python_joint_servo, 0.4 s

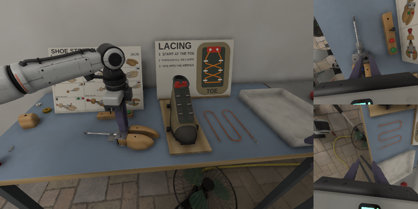R joints 145 78 -121 130 -86 93 -27, 387 -352 144, 32 -11 -94, 91 -22 34, 48. L joints 95 30 -89 80 94 -94 -39, 534 161 52, 0 0 -100, 100 2 0, 23. Torso joints 241. Base. Head 4 36. Camera 158 7 427, 81 6 -58, 8 -100 0
right.servo_j([2.526, 1.364, -2.118, 2.273, -1.508, 1.626, -0.472])
right.gripper.move(0.048)
left.servo_j([1.657, 0.522, -1.560, 1.394, 1.639, -1.635, -0.674])
left.gripper.move(0.023)
torso.move(0.241)
base.move(0.000, 0.000, 0.000)
head.move(0.076, 0.620)

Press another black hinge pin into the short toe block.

right.servo_j([2.524, 1.362, -2.119, 2.272, -1.508, 1.625, -0.471])
left.servo_j([1.710, 0.495, -1.545, 1.217, 1.660, -1.697, -0.680])
left.gripper.move(0.028)
